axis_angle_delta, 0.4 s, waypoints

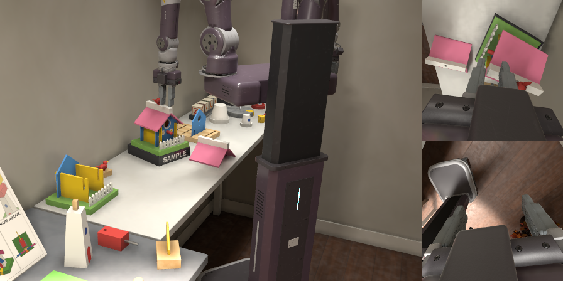R 191 -436 295, 1 -1 -100, 0 -100 1, 94. L 263 282 240, -1 1 -100, 83 55 0, 26. Base. Camera -1333 1049 734, 80 -49 -34, -51 -86 4

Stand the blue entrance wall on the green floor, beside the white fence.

right position: 0.0 0.0 0.0; rotation: 1.00 0.08 -0.02 0.1
left position: 9.2 -12.2 2.0; rotation: -0.11 -0.06 -0.99 1.9
base: 0.0 0.0 0.0
